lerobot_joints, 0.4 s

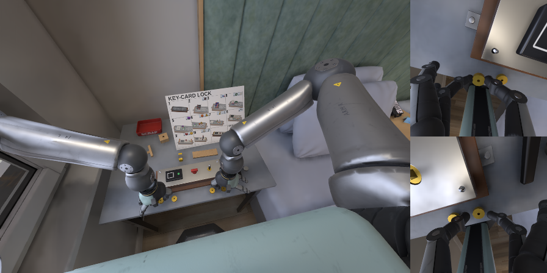R joints 99 29 -127 133 -60 -15 -70, 330 -145 29, 0 -1 -100, -21 -98 0, 31, tips 0 -26 145, 23 102 129, 0 24 146, -23 102 129. L joints 97 29 -122 134 -65 -15 -68, 328 138 38, 0 0 -100, 22 -98 -1, 18, tips 0 19 144, 23 -78 145, 0 -17 146, -23 -82 144. Torso joints 650. Base. Camera 130 -15 657, 63 -13 -77, -20 -98 0
{"right_j1.pos": 99.4, "right_j2.pos": 28.5, "right_j3.pos": -127.1, "right_j4.pos": 133.2, "right_j5.pos": -60.1, "right_j6.pos": -15.4, "right_j7.pos": -70.0, "right_grip.pos": 25, "right_thumb_x.pos": 0.0, "right_thumb_y.pos": -25.6, "right_thumb_z.pos": 144.9, "right_index_x.pos": 23.0, "right_index_y.pos": 102.4, "right_index_z.pos": 128.8, "right_middle_x.pos": 0.0, "right_middle_y.pos": 23.5, "right_middle_z.pos": 146.3, "right_ring_x.pos": -23.0, "right_ring_y.pos": 102.4, "right_ring_z.pos": 129.3, "left_j1.pos": 97.4, "left_j2.pos": 29.3, "left_j3.pos": -122.3, "left_j4.pos": 133.9, "left_j5.pos": -64.5, "left_j6.pos": -14.6, "left_j7.pos": -67.8, "left_grip.pos": 14, "left_thumb_x.pos": 0.0, "left_thumb_y.pos": 18.6, "left_thumb_z.pos": 144.0, "left_index_x.pos": 23.0, "left_index_y.pos": -78.1, "left_index_z.pos": 145.1, "left_middle_x.pos": 0.0, "left_middle_y.pos": -16.7, "left_middle_z.pos": 145.6, "left_ring_x.pos": -23.0, "left_ring_y.pos": -82.2, "left_ring_z.pos": 143.8, "t1.pos": 650.2, "forward.pos": 0.0, "left.pos": 0.0, "turn_left.pos": 0.0}

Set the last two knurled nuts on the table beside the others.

{"right_j1.pos": 99.4, "right_j2.pos": 28.5, "right_j3.pos": -127.1, "right_j4.pos": 133.2, "right_j5.pos": -60.1, "right_j6.pos": -15.4, "right_j7.pos": -70.0, "right_grip.pos": 25, "right_thumb_x.pos": 0.0, "right_thumb_y.pos": -25.5, "right_thumb_z.pos": 144.9, "right_index_x.pos": 23.0, "right_index_y.pos": 102.5, "right_index_z.pos": 128.7, "right_middle_x.pos": 0.0, "right_middle_y.pos": 22.9, "right_middle_z.pos": 146.4, "right_ring_x.pos": -23.0, "right_ring_y.pos": 101.8, "right_ring_z.pos": 129.6, "left_j1.pos": 94.4, "left_j2.pos": 29.0, "left_j3.pos": -123.6, "left_j4.pos": 131.6, "left_j5.pos": -63.1, "left_j6.pos": -17.3, "left_j7.pos": -69.7, "left_grip.pos": 2, "left_thumb_x.pos": 0.0, "left_thumb_y.pos": 1.8, "left_thumb_z.pos": 137.2, "left_index_x.pos": 23.0, "left_index_y.pos": -78.5, "left_index_z.pos": 144.8, "left_middle_x.pos": 0.0, "left_middle_y.pos": 9.1, "left_middle_z.pos": 133.6, "left_ring_x.pos": -23.0, "left_ring_y.pos": -82.0, "left_ring_z.pos": 143.9, "t1.pos": 650.2, "forward.pos": 0.0, "left.pos": -0.1, "turn_left.pos": 0.0}
